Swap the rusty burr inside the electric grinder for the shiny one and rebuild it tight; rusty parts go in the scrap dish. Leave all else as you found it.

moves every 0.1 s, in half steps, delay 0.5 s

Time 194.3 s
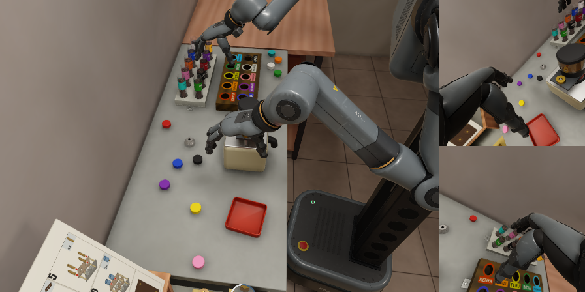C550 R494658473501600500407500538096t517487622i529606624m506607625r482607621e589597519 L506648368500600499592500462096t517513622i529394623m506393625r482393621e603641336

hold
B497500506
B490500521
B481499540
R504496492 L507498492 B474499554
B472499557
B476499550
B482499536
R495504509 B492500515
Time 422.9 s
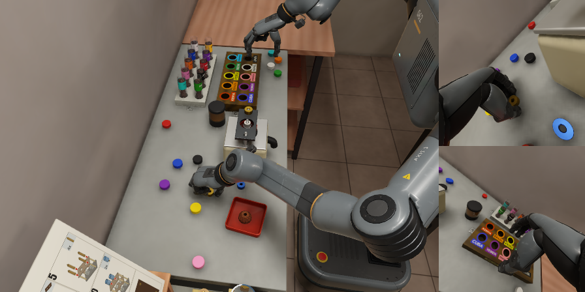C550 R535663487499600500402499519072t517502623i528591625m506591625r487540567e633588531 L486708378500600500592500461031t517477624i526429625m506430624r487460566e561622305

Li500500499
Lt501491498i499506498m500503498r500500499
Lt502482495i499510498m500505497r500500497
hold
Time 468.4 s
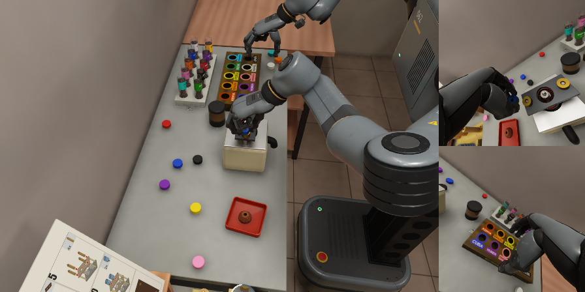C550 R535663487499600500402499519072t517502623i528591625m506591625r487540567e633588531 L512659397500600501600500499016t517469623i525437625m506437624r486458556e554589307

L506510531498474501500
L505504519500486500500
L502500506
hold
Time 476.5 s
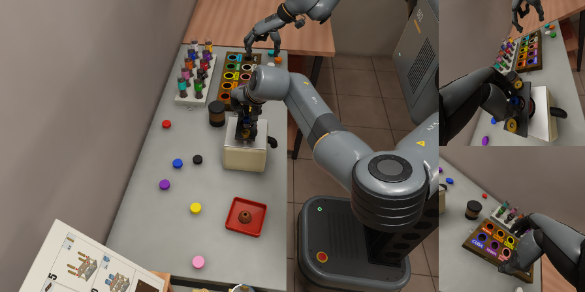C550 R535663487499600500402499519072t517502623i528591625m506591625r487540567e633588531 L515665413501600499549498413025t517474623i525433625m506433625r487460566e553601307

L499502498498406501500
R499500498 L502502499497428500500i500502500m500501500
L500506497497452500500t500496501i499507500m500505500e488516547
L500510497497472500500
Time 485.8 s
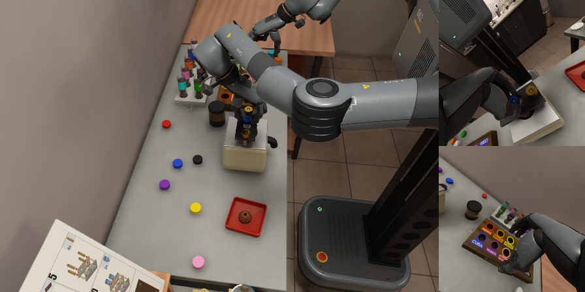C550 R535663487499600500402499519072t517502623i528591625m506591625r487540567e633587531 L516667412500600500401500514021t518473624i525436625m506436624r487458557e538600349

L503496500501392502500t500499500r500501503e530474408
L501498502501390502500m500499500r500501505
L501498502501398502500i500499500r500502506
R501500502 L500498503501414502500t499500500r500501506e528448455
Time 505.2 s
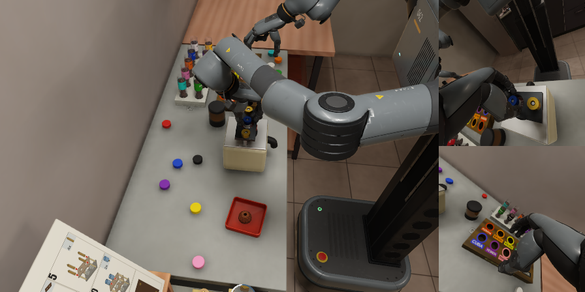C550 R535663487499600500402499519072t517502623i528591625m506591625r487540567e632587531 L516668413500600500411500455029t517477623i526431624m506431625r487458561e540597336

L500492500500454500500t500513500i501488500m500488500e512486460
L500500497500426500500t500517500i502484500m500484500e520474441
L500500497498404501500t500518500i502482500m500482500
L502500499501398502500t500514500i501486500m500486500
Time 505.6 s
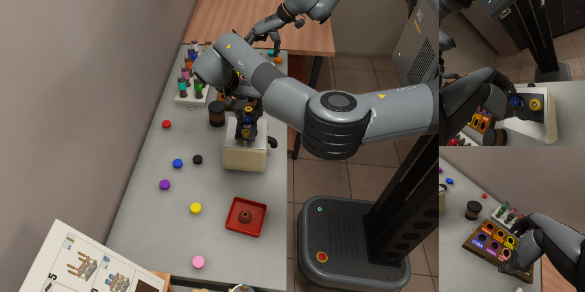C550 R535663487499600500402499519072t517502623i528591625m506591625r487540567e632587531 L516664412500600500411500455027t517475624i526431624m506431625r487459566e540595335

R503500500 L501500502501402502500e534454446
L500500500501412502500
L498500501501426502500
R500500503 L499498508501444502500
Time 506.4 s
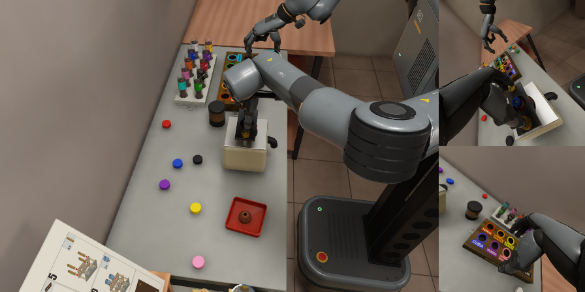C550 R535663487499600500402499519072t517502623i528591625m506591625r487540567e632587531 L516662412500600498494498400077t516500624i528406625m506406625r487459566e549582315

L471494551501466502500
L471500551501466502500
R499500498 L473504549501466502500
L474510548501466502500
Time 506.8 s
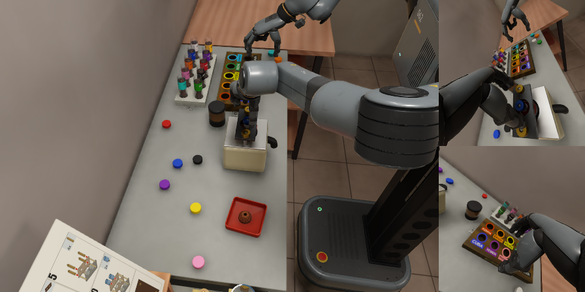C550 R535663487499600500402499519072t517502623i528591625m506591625r487540567e633587531 L514661416500600499525499403078t516500624i528406625m506406625r487459566e550577317

L474518551501466502500
L474526551500466500500e480528559
L473538549500466500500
L471548551501466502500
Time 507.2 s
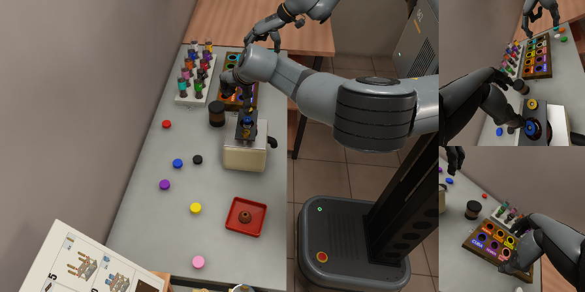C550 R535663487499600500402499519072t517502623i528591625m506591625r487540567e633587531 L508660426501600499548499412078t516500624i528406625m506406625r487459566e545579325

L473560549501466502500
L474564548501468502500
L476562547501470502500
L479554542500472503500e506546569
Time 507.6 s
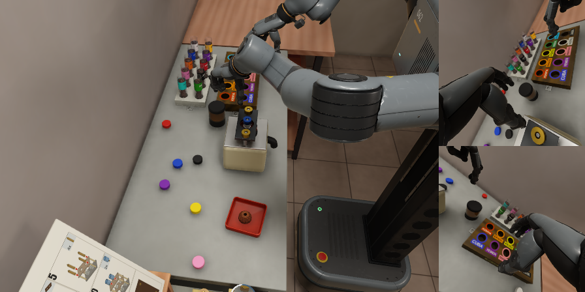C550 R535663487499600500402499519072t517502623i528591625m506591625r487540567e632587531 L502663437501600499568499427078t516500624i528406625m506406625r487459566e541586336

R502500499 L485540529500480503500e508530549
L491524517501488502500e507518528
hold
hold
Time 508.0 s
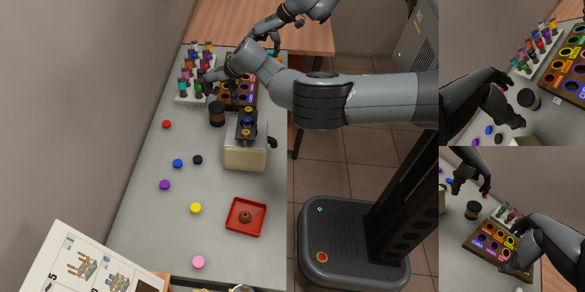C550 R535663487499600500402499519072t517502623i528591625m506591625r487540567e632587531 L496676448501600500584499446078t516500624i528406625m506406625r487459566e538597351

L500500497
hold
L500506497
L500518490
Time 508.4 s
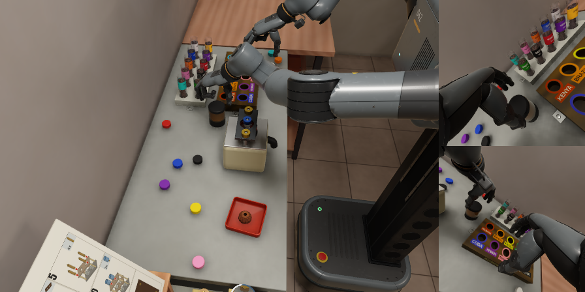C550 R535663487499600500402499519072t517502623i528591625m506591625r487540567e632587531 L493685455501600500592499460078t516500624i528406625m506406625r487459566e539604363

L501534489
L502548493
L502548499
R501500502 L500538500
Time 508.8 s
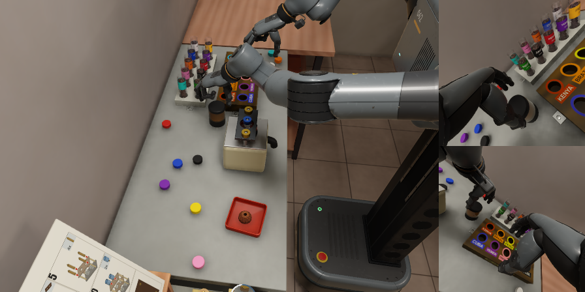C550 R535663487499600500402499519072t517502623i528591625m506591625r487540567e632587531 L493685455500600500592500461078t516500624i528406625m506406625r487459566e540605363

L500524500
hold
hold
Li500503500m500502500
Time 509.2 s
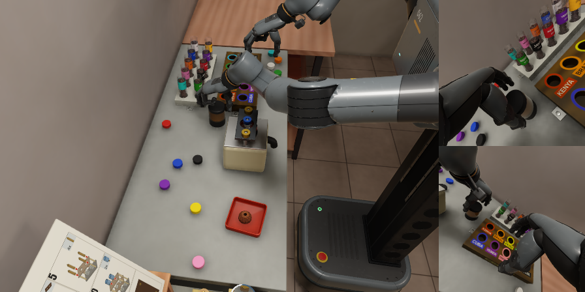C550 R535663487499600500402499519072t517502623i528591625m506591625r487540567e632587531 L493692453500600500592500461078t516500624i528406625m506406625r487459566e540609362

Lt500497500i499505500m500505500
Li499505500
Lt500497500i499505500m500505500
Lt500497500i499505500m500505500
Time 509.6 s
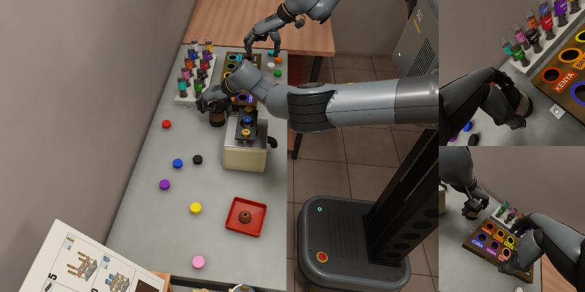C550 R535663487499600500402499519072t517502623i528591625m506591625r487540567e633587531 L493697453500600500592500461078t516500624i528406625m506406625r487459566e541613364

Li499505500m500505500
R499500498 Lt500497500i499505500m500505500
Lt500497500i500505500m500505500
Lt500497500i500505500m500505500
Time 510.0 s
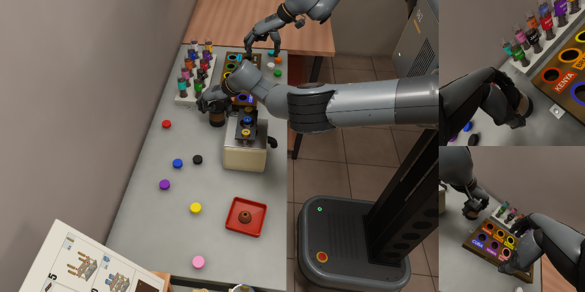C550 R535663487499600500402499519072t517502623i528591625m506591625r487540567e633587531 L493697453500600500592500461070t517498624i527411625m506410625r487459566e541613363

Lt500497500i500505500m500506500
Lt500497500i500505500m500506500
Lt500497500i500505500m500506500
Lt500499500i500501500m500502499
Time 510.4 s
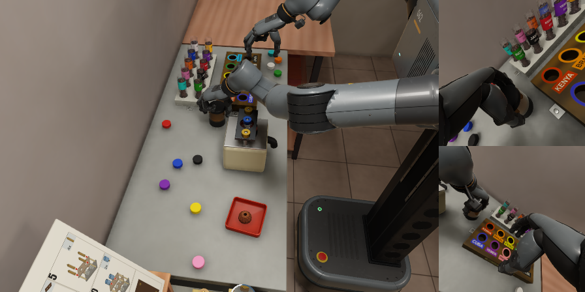C550 R535663487499600500402499519072t517502623i528591625m506591625r487540567e632587531 L493697453500600500592500461062t517495624i527417625m506416625r487459566e541613363

Lt500490500i500503500m500504499r500500499
L502500499t501482499i500506499m500507498r500500497
Lt501479498i499508499m500509498
Lt501479497i499510498m500511497r500500497
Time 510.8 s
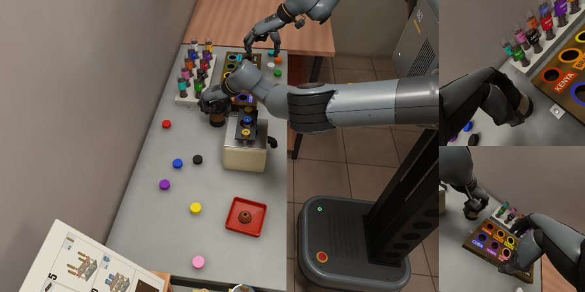C550 R535663487499600500402499519072t517502623i528591625m506591625r487540567e632587531 L493697453500600500592500461054t517493624i526422625m506422625r487459566e541613363

Li499511498m500512497r500500497
hold
Lt502479498r500500497
hold
L500498500r500499497
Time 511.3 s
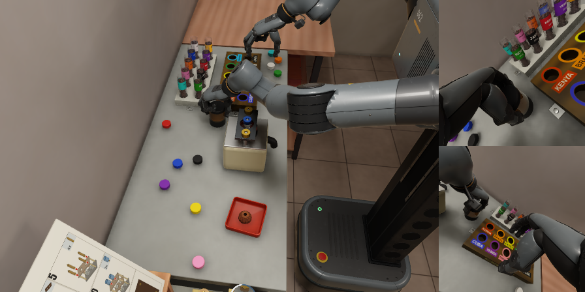C550 R535663487499600500402499519072t517502623i528591625m506591625r487540567e632587531 L493697453500600500592500461051t516491624i526423625m506423625r487459563e541613363

L500484500e498484497
L500466497e492472496
L504446489r500499498
L512430480
L518414468
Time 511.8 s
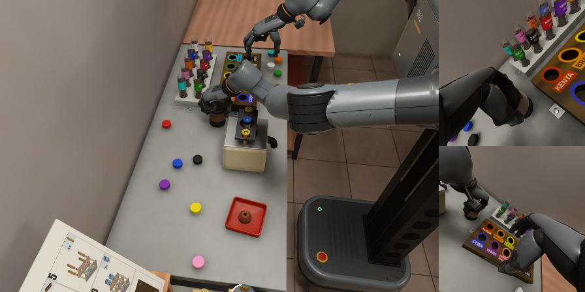C550 R535663487499600500402499519072t517502623i528591625m506591625r487540567e632587531 L493697453500600500592500461051t516491623i526424624m506423625r487459560e541613363

L522408460e491438446
Re500502500 L524404456e499432443
L526406455e504432444
L529408449499500498500e509440437
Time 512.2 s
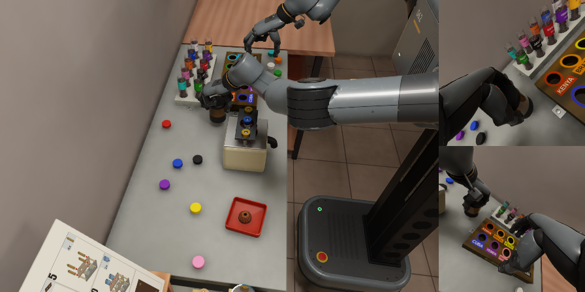C550 R535664487499600500402500519072t517502623i528591625m506591625r487540567e632588531 L494689452500600500592500461051t516491624i526424624m506423625r487458557e540608361

L531412445e515446435
L536424436e521452430
L542440424e530458421
L546468416
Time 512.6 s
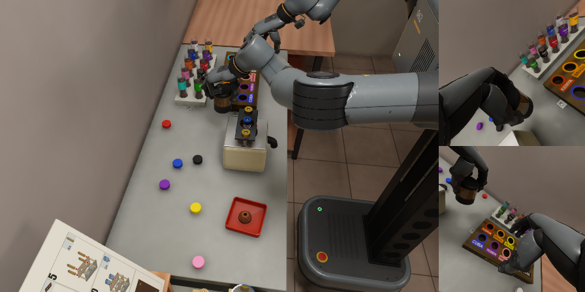C550 R535663487499600500402499519072t517502623i528591625m506591625r487540567e632588531 L498669443500600501592501461051t516491624i526424624m506423625r486458556e538595349

L546492416
L537504433
R501500502 L526506455
L514506479
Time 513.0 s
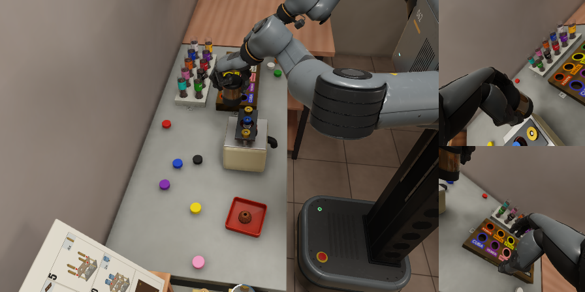C550 R535664487499600500402499519072t517502623i528591625m506591625r487540567e632588531 L506652431500600501592500461051t516491624i526424624m506423625r486458556e541583334

hold
L500500500499500498500
hold
hold
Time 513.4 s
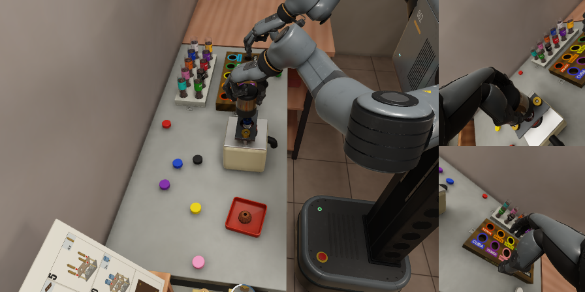C550 R535663487499600500402499519072t517502623i528591625m506591625r487540567e632588531 L514650415500600501592501461051t516491624i526424624m506423625r486458556e549580318

L498510501
L497522502
R499500498 L498530501
L499532498e495510504
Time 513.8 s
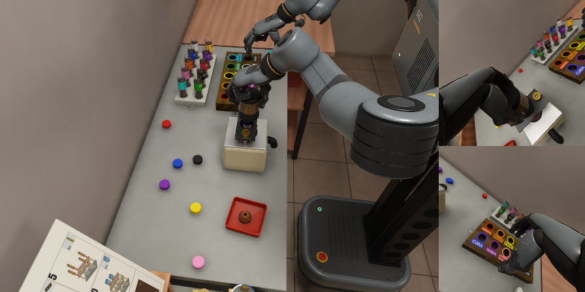C550 R535663487499600500402499519072t517502623i528591625m506591625r487540567e633588531 L515650413500600500592500461051t516491624i526424624m506423625r486458556e550580315

L502526499
L501516502t503479498
L500512500
L502512499
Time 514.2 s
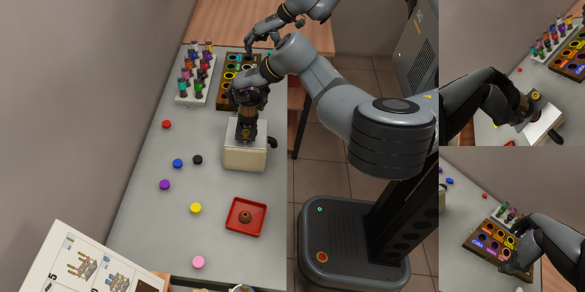C550 R535663487499600500402499519072t517502623i528591625m506591625r487540567e633588531 L515653413500600500592499461051t516491624i526424624m506423625r486458556e549582316

L502508499
hold
R501500502 L501504502
hold
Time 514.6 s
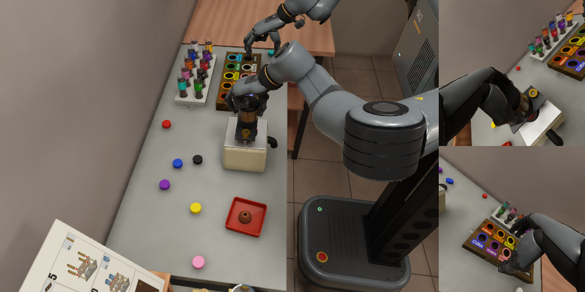C550 R535663487499600500402499519072t517502623i528591625m506591625r487540567e632588531 L515658413500600500592500461051t517491624i526424624m506423625r486458556e548584317

Lt502484499i499507499m500508498
Lt501494500i500503500m500503500
Lt500501500i500499500m500499500
Lt500501500
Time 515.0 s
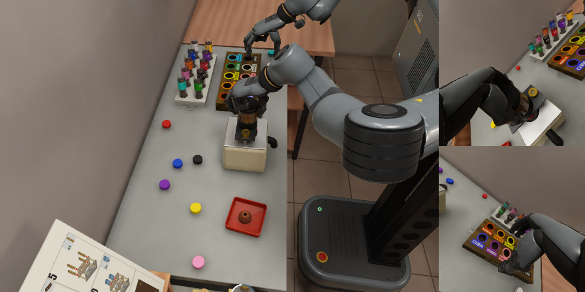C550 R535663487499600500402499519072t517502623i528591625m506591625r487540567e632588531 L515659413500600500592500461051t517491624i526424624m506424625r486458556e548585317

Lt500501500i500498500m500498500
L501502502t500502500i500498500m500498500
Lt500505500i501492500m500493500r500501502
Lt500509499i501487500m500484499r500501503
Lt500506500m500487500r500502508
L500500497t500501500i501493500m500493500r500502507
L500496497r500501505
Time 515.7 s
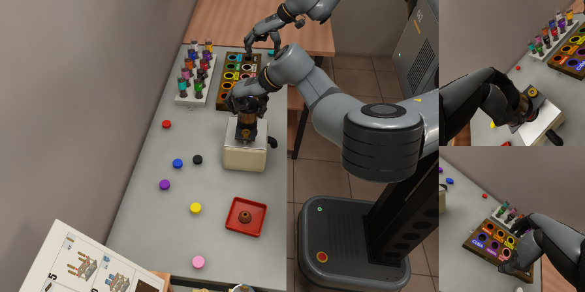C550 R535663487499600500402499519072t517502623i528591625m506591625r487540567e633588531 L515660413500600500592500461055t517494624i526422624m506422625r486458556e548585317

L500484500r500499504
L500466500r500500503
L502446499r500500502
L505432494
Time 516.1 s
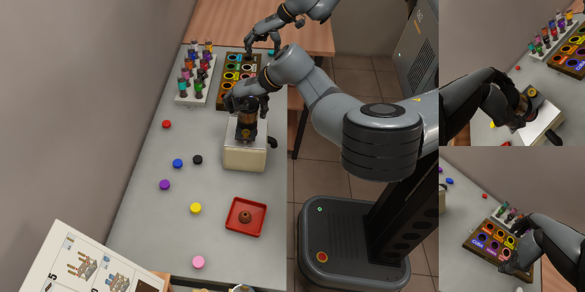C550 R535663487499600500402499519072t517502623i528591625m506591625r487540567e633588531 L515660414501600500592499461074t517501623i527411625m506409624r487459560e548585317

L521446466
L533468441e549474442
R500498497 L529486449
L516496472
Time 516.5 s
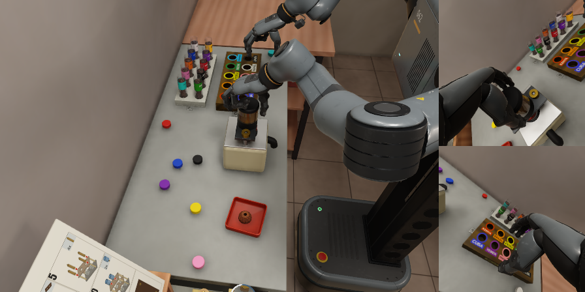C550 R535663487499600500402499519072t517502623i528591625m506591625r487540567e633588531 L515656413501600500592499461075t517499623i528408625m506408625r487460566e549583316

L509502488e509512485
R498502504 L510504500499502498500e499550483
L510502497e497590477
L510500490500502500500e502618476
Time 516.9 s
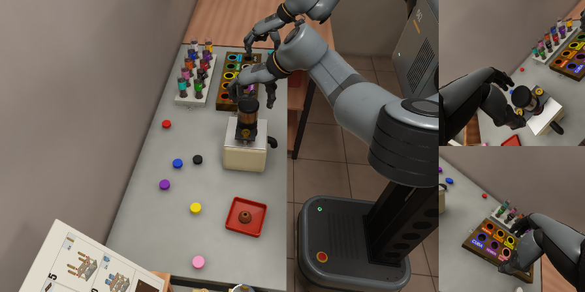C550 R535663488499600500402499519072t517502623i528591625m506591625r487540567e633587531 L519645407500600500592500461075t517499623i528408625m506408625r487460567e556577308

L512498493500504503500e502644493
R500500497 L510498490501502502500e513668507
L501498479502496499500e531668514
L500498477e534638524
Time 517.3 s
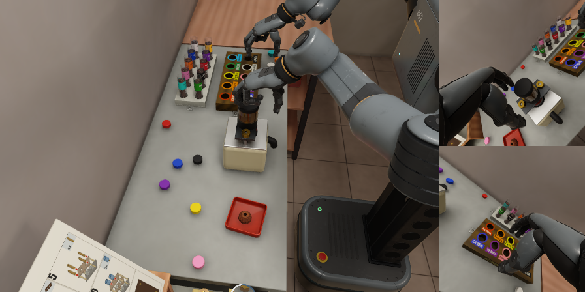C550 R535663487499600500402499519072t517502623i528591625m506591625r487540567e633588531 L522645403500600500592500460075t517499623i528408625m506408625r487460567e559581304

L505498481e530610532
L511498484e539624556
L514496479e561654597
L514498476500498500500e566636608
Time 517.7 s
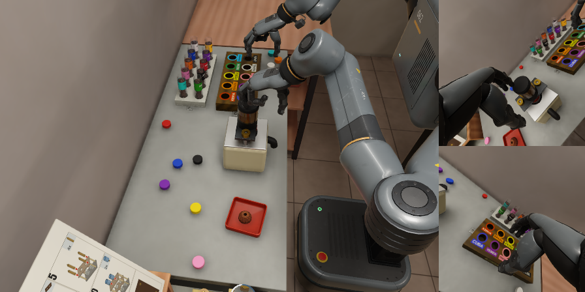C550 R535663487499600500402499519072t517502623i528591625m506591625r487540567e633588531 L524645401500600500591500458075t517499623i528408625m506408625r487460567e560611301

L509502485e540572568
Le509518521
hold
R500500500
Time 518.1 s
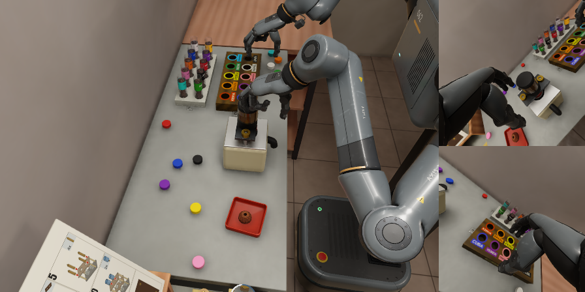C550 R535663487499600500402499519072t517502623i528591625m506591625r487540567e632588531 L525644396500600500592500460075t517499623i528408625m506408625r487460567e568639309

hold
hold
hold
hold
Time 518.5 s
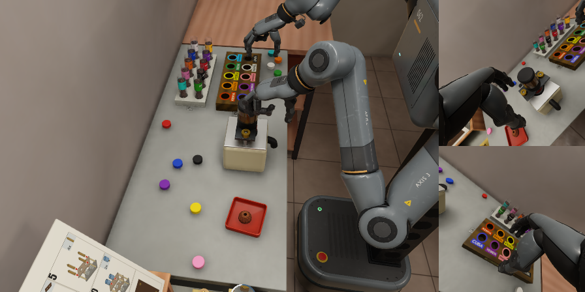C550 R535663487499600500402499519072t517502623i528591625m506591625r487540567e632588531 L527644392501600500592499461075t517499623i528408625m506408625r487460567e577657323

hold
hold
hold
hold
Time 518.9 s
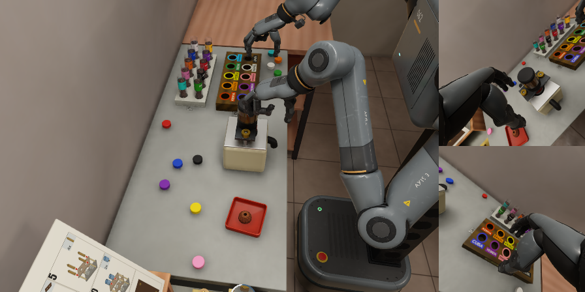C550 R535663487499600500402499519072t517502623i528591625m506591625r487540567e633587531 L527644392501600500592500461075t517499623i528408625m506408625r487460567e577657323

hold
hold
hold
R499500498
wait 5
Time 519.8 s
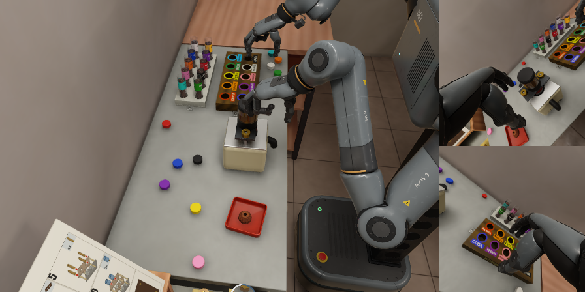C550 R535663487499600500402499519072t517502623i528591625m506591625r487540567e633587531 L527644392501600500592500461075t517499623i528408625m506408625r487460567e577657323

done
